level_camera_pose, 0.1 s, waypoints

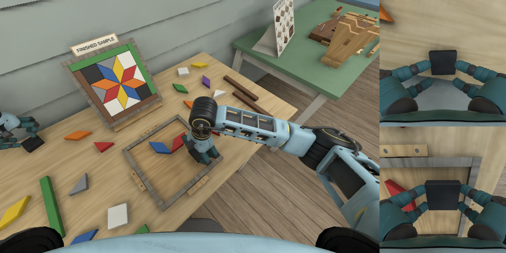R 35 529 253, 0 100 0, 65 0 -76, 52, tips 19 -34 118, 19 34 119, -19 34 119, -19 -34 119. L -627 528 306, 0 100 0, -62 0 -79, 36, tips 19 26 111, 19 -26 110, -19 -26 111, -19 26 111. Base. Head 0 55. Camera 567, 0 82 57, 100 0 0
R509632313500600500565500424052t500500500i500500500m500500500r500500500 L343632326500600500438500421036t500500500i500500500m500500500r500500500 B500500500 E500500

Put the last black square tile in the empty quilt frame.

R509632313501600500564500423038t500507499i500489497m500489497r500510497 L342633327500600500440500420036 E501500
